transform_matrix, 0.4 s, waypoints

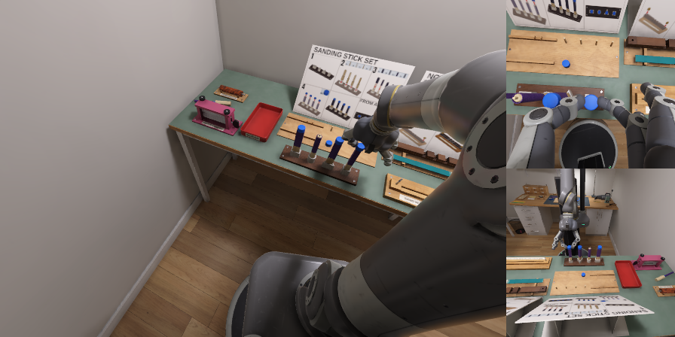R 537 -133 172, 42 -14 -89, -29 -96 1, 19, tips 0 -21 174, 30 95 176, 0 21 176, -30 95 176. Base. Camera 9 167 715, 57 8 -82, 13 -99 0
matrix: 0.856 -0.294 0.425 0.537 -0.259 -0.956 -0.138 -0.133 0.446 0.008 -0.895 0.172; gripper: 0.019; thumb: 0.000 -0.021 0.174; index: 0.030 0.095 0.176; middle: 0.000 0.021 0.176; ring: -0.030 0.095 0.176
base: 0.000 0.000 0.000

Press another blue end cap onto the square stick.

matrix: 0.856 -0.293 0.425 0.538 -0.259 -0.956 -0.138 -0.134 0.446 0.008 -0.895 0.171; gripper: 0.005; thumb: 0.000 0.006 0.162; index: 0.030 0.094 0.176; middle: 0.000 -0.020 0.155; ring: -0.030 0.094 0.176
